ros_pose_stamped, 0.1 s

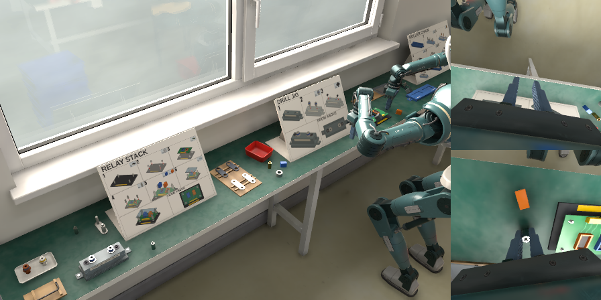R 450 -180 22, 1 0 -100, -31 95 0, 14. L 301 320 131, 0 0 -100, 6 100 0, 28. Base. Camera -556 1715 1229, 63 -48 -61, -61 -79 0
right_pose: {position: {x: 0.4502, y: -0.1799, z: 0.0220}, orientation: {x: -0.156, y: 0.988, z: 0.001, w: 0.005}}
right_gripper: {position: 0.0143}
left_pose: {position: {x: 0.3015, y: 0.3203, z: 0.1311}, orientation: {x: -0.032, y: -0.999, z: -0.002, w: 0.003}}
left_gripper: {position: 0.0277}
base: {forward: 0.0000, left: 0.0000, turn_left: 0.000}

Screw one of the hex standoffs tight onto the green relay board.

right_pose: {position: {x: 0.4504, y: -0.1799, z: 0.0221}, orientation: {x: -0.156, y: 0.988, z: 0.001, w: 0.005}}
right_gripper: {position: 0.0000}
left_pose: {position: {x: 0.3015, y: 0.3204, z: 0.1311}, orientation: {x: -0.032, y: -0.999, z: -0.002, w: 0.002}}
base: {forward: 0.0000, left: 0.0002, turn_left: 0.000}
